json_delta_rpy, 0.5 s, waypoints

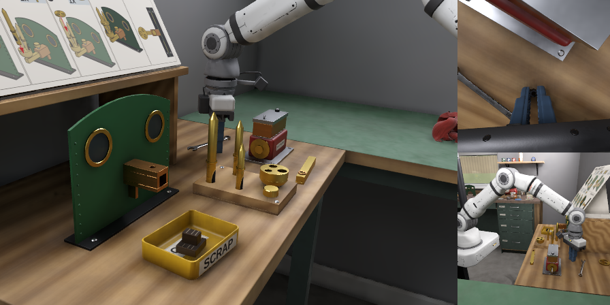R 716 -3 838, 0 0 -100, -70 72 0, 9. Camera 205 720 1132, 52 -79 -33, -82 -57 6

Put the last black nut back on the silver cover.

{"arm": {"position": {"x": -23.3, "y": -7.8, "z": 90.1}, "rotation": {"roll": 0.0, "pitch": 0.0, "yaw": 44.7}, "grip": 0.00}}
